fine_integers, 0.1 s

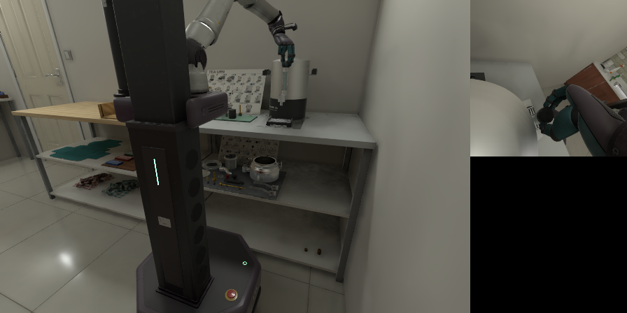R 560 -228 1069, 1 0 -100, -77 -64 -1, 28, tips 14 25 124, 24 68 125, 6 68 125, -10 41 58, -21 40 52. Base. Camera -598 -419 1044, 86 35 -37, 37 -93 -2
56035,-22805,106893,-28457,13257,-122,2784,1371,2507,12427,2388,6832,12480,610,6750,12502,-972,4127,5775,-2101,4020,5243,0,0,0

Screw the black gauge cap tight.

55971,-22872,106917,-29668,10242,-97,3299,1380,2227,12429,2290,7105,12485,613,7017,12509,-984,4094,5826,-2080,4021,5299,8,-22,0
